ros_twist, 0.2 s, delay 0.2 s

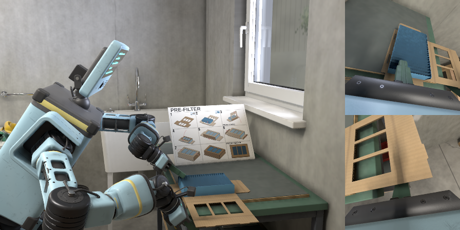R 532 -349 734, 63 7 -78, -1 -99 -10, 0. L 538 -87 829, 79 -9 -61, -2 -99 12, 0. Base. Camera 311 -1313 1294, 15 97 -17, 99 -16 -1

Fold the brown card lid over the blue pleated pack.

right_twist: {linear: {x: -0.010, y: -0.029, z: 0.165}, angular: {x: 0.34, y: -0.01, z: 0.00}}
right_gripper: {position: 0.000}
left_twist: {linear: {x: 0.000, y: 0.000, z: 0.000}, angular: {x: 0.00, y: 0.00, z: 0.00}}
left_gripper: {position: 0.000}
cmd_vel: {linear: {x: 0.000, y: 0.000}, angular: {z: 0.00}}
